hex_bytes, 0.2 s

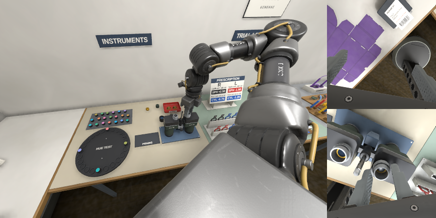R 134 424 409, 0 100 0, 68 0 73, 33. L -613 194 -164, 0 100 0, 78 0 63, 110. Base. Head -39 44. Camera 1463, 0 70 72, 100 0 0

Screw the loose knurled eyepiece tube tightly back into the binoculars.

8018017EF8017FE26CB43800800800800800800000800800800800800
